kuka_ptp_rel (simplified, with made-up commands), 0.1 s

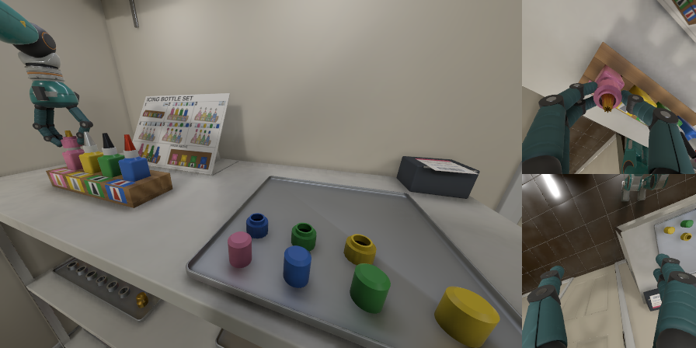R joints -15 141 45 87 -44 97 117, 398 -316 367, 0 0 -100, 0 100 0, 126, tips 0 -75 146, 12 74 147, -12 74 147. L joints 26 113 -56 51 -45 76 -91, 228 786 128, 1 -1 -100, 77 -64 2, 28, tips 0 23 145, 12 -23 146, -12 -22 146. Torso joints 473. Base. Head 39 20. Camera 180 59 206, 73 59 -34, 63 -78 0

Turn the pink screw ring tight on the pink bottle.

L: PTP_REL {A1 0.03, A2 0.01, A3 -0.05, A4 0.04, A5 0.00, A6 -0.06, A7 -11.21}
L: GRIP(13.8)
